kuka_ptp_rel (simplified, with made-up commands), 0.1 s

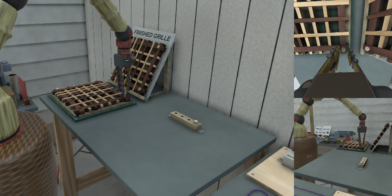R joints -43 34 26 72 0 48 -68, 527 470 941, 1 0 -100, 93 37 1, 26. Torso joints 274. Base. Camera 277 -703 1386, 28 88 -39, 96 -29 2

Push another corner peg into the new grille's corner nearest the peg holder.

PTP_REL {A1 0.00, A2 -0.05, A3 0.01, A4 0.05, A5 0.00, A6 -0.03, A7 0.00}
GRIP(0.4)
